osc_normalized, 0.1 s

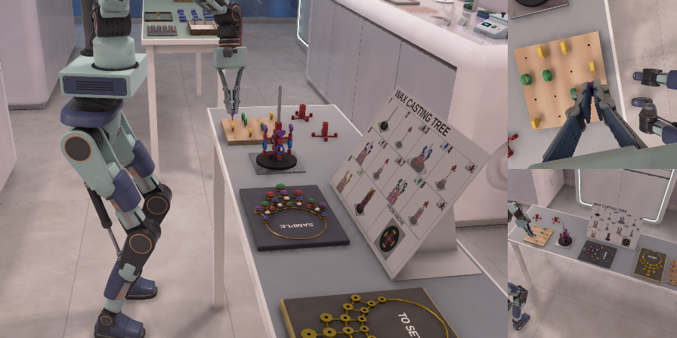R 419 -125 81, 8 -27 -96, -96 -27 0, 6. Base. Camera 516 -1766 658, -1 90 -43, 100 3 3

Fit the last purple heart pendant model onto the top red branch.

[0.034, -0.054, 0.029, 0.001, 0.002, 0.107, 0.90, 0.000, 0.000, 0.000]
